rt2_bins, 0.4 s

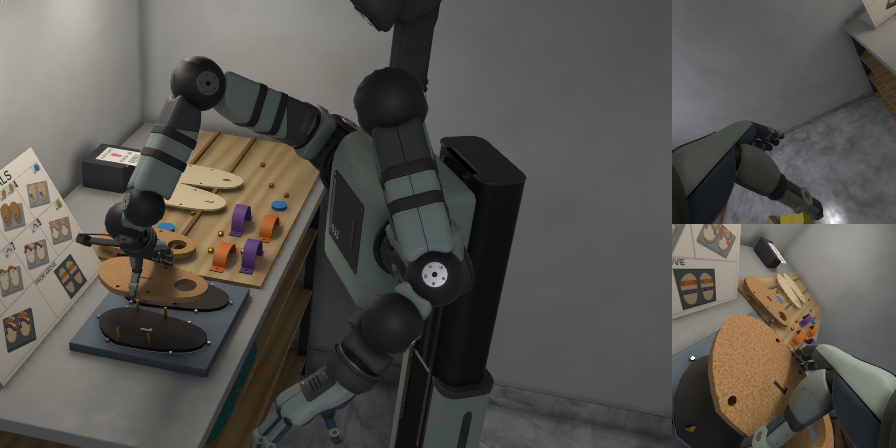R 422 -244 128, -2 1 -100, -54 -84 0, 81, tips 13 -21 98, 18 99 97, 3 98 101, -10 96 99. L 328 417 296, -1 -1 -100, -100 -1 1, 81, tips 13 10 103, 18 -89 104, 3 -90 105, -11 -90 102. Base. Camera 608 1187 1051, -32 -82 -48, -94 32 9

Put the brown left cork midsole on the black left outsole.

0 132 143 118 128 128 128 0 128 128 128 128 128 128 128 127 128 128 128 128 128 128 128 128 128 128 0 128 128 128 128 128 128 128 128 128 128 128 128 128 128 128
